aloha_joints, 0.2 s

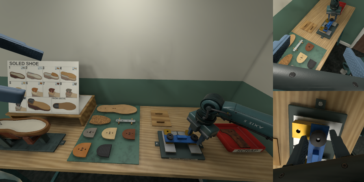R joints 75 43 -82 100 -103 88 115, 470 -189 81, 3 0 -100, -85 -52 -2, 45. L joints 42 80 33 134 -49 89 3, 244 238 466, 56 -61 -56, -81 -53 -23, 110. Torso joints 462. Base. Camera 117 18 531, 83 17 -54, 21 -98 0
[0.733, 1.405, 0.577, 2.342, -0.863, 1.559, 0.061, 1.00, 1.305, 0.756, -1.435, 1.748, -1.789, 1.541, 2.000, 0.41, 0.462, 0.000, 0.000, 0.000]

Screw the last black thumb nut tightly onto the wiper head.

[0.733, 1.403, 0.578, 2.342, -0.863, 1.560, 0.061, 1.00, 1.317, 0.758, -1.427, 1.754, -1.778, 1.556, 2.003, 0.41, 0.462, 0.000, 0.000, 0.000]
